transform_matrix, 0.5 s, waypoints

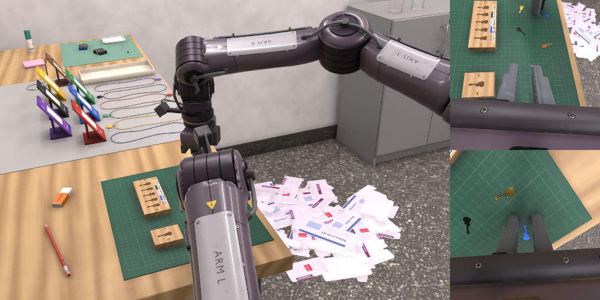R 632 -326 13, 0 0 -100, 2 -100 0, 17. L 548 -126 86, 39 -68 -61, -87 -50 0, 18. Camera 290 539 567, 27 -84 -48, -96 -29 -4
right matrix: 1.000 0.017 0.002 0.632 0.017 -1.000 0.002 -0.326 0.002 -0.002 -1.000 0.013; gripper: 0.017
left matrix: 0.306 -0.866 0.395 0.548 -0.533 -0.500 -0.683 -0.126 0.789 -0.001 -0.614 0.086; gripper: 0.018

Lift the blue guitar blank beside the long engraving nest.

right matrix: 1.000 0.018 0.005 0.632 0.018 -1.000 0.001 -0.326 0.005 -0.001 -1.000 0.009; gripper: 0.012
left matrix: 0.306 -0.866 0.395 0.549 -0.532 -0.500 -0.683 -0.125 0.789 -0.001 -0.614 0.087
